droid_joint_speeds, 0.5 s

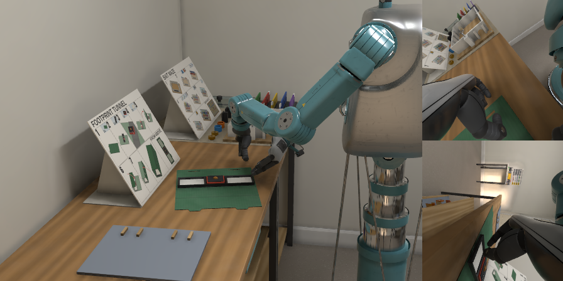R joints 37 9 -80 84 13 -19 -36, 406 154 39, 72 33 -62, -33 94 11, 0, tips 15 36 125, 16 58 126, 6 44 74. L joints 41 9 -46 75 40 -79 -26, 472 61 29, -12 28 -95, -39 87 31, 26, tips 16 -19 106, 16 -75 107, 6 -43 74. Torso joints 372. Base. Camera -154 1827 733, 37 -87 -32, -92 -38 -3

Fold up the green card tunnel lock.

[0.07, -0.13, -0.07, -0.34, 0.07, 0.21, -0.01, 1.00, 0.000, 0.000, 0.000, 0.000, 0.000, 0.000, 0.000, 0.000, 0.000, -0.02, -0.04, -0.02, -0.15, -0.02, 0.13, -0.07, 0.73, 0.000, 0.000, 0.000, 0.000, 0.000, 0.000, 0.000, 0.000, 0.000, 0.000, 0.000, 0.000, 0.000]
